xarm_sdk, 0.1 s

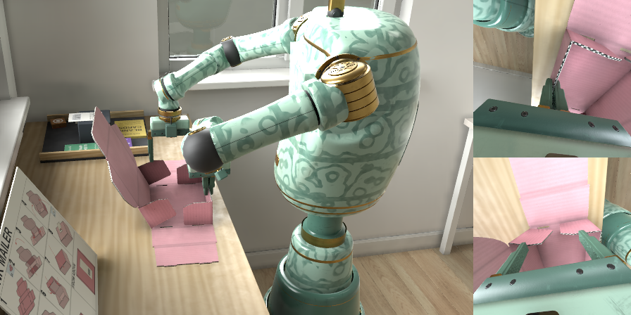R 445 -190 99, 0 7 -100, -98 -20 -2, 100. L 326 -53 66, 1 -26 -97, 98 18 -4, 3. Base. Camera 298 1285 839, -3 -89 -45, -100 2 4
right.set_servo_cartesian([445.1, -190.2, 98.5, -179.0, 4.0, -78.2])
right.set_gripper_position(775)
left.set_servo_cartesian([326.5, -52.6, 65.5, -177.6, 15.0, 101.1])
left.set_gripper_position(22)
base.move(0.0, 0.0, 0.0)

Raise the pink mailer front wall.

right.set_servo_cartesian([443.9, -190.7, 92.2, -180.3, 4.0, -78.3])
right.set_gripper_position(773)
left.set_servo_cartesian([328.5, -52.0, 62.2, -177.5, 14.8, 102.4])
left.set_gripper_position(0)
